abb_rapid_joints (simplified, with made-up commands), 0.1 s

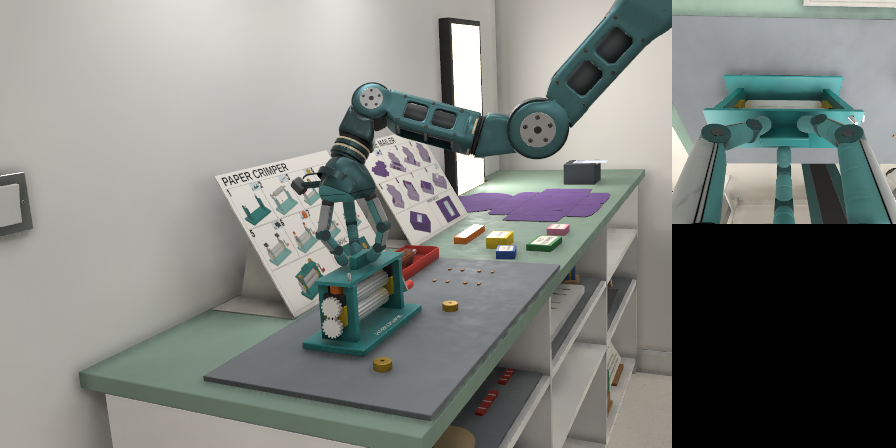R joints 12 35 73 28 -83 138, 595 -52 1001, -8 3 -100, -82 -56 5, 37, tips 0 -27 152, 23 14 153, -23 13 152. Torso joints 812. Base. Camera 560 1089 1277, 6 -98 -19, -100 -4 -7
MoveAbsJ [11.7,34.9,73.2,28.3,-83.1,138.3], v10, fine, tool0;
g_MoveTo 37.0;
Set_thumb [0.0,-26.5,152.3];
Set_index [23.4,13.5,152.6];
Set_middle [-23.2,13.4,152.4];
Set_torso [812.1];
Set_base [0.0,0.0,0.0];

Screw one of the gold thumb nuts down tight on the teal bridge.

MoveAbsJ [11.6,35.5,75.6,28.1,-85.7,139.8], v100, fine, tool0;
Set_thumb [0.0,-27.4,152.9];
Set_index [23.6,13.7,152.8];
Set_middle [-23.1,12.7,152.4];
